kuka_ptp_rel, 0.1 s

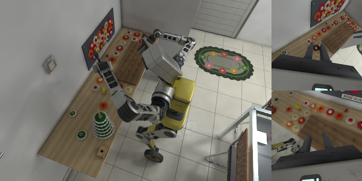R joints 118 104 -107 122 -69 62 -30, 380 -338 213, 50 51 -70, 71 -70 0, 37. L joints 157 37 -135 100 143 -45 173, 483 102 414, 49 -51 -71, -72 -69 0, 22. Torso joints 355. Base. Camera -6 748 1288, 20 -53 -82, -92 -39 3

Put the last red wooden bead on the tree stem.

L: GRIP(19.3)
SET_base({forward -0.8, left 0.1, turn_left 2.98})
